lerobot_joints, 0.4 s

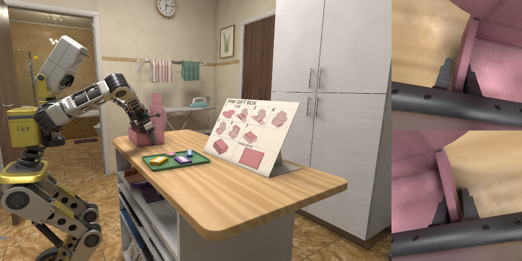R joints 119 16 -125 96 -87 59 75, 517 -72 20, 38 -5 -92, 1 -100 6, 20. L joints 118 34 -124 104 -94 62 69, 513 163 20, 38 6 -92, 2 -100 -6, 20. Torso joints 284. Base. Camera 167 -1319 319, 43 88 -18, 90 -44 0
{"right_j1.pos": 119.2, "right_j2.pos": 16.2, "right_j3.pos": -125.4, "right_j4.pos": 95.7, "right_j5.pos": -86.7, "right_j6.pos": 59.1, "right_j7.pos": 74.7, "right_grip.pos": 19, "left_j1.pos": 118.2, "left_j2.pos": 33.6, "left_j3.pos": -124.1, "left_j4.pos": 103.6, "left_j5.pos": -93.8, "left_j6.pos": 62.2, "left_j7.pos": 69.5, "left_grip.pos": 18, "t1.pos": 283.6, "forward.pos": 0.0, "left.pos": 0.0, "turn_left.pos": 0.0}

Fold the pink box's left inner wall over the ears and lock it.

{"right_j1.pos": 117.6, "right_j2.pos": 15.2, "right_j3.pos": -126.1, "right_j4.pos": 96.2, "right_j5.pos": -91.2, "right_j6.pos": 59.6, "right_j7.pos": 78.4, "right_grip.pos": 19, "left_j1.pos": 117.4, "left_j2.pos": 32.0, "left_j3.pos": -125.9, "left_j4.pos": 104.1, "left_j5.pos": -97.8, "left_j6.pos": 61.8, "left_j7.pos": 73.6, "left_grip.pos": 18, "t1.pos": 281.5, "forward.pos": 0.0, "left.pos": 0.0, "turn_left.pos": 0.0}
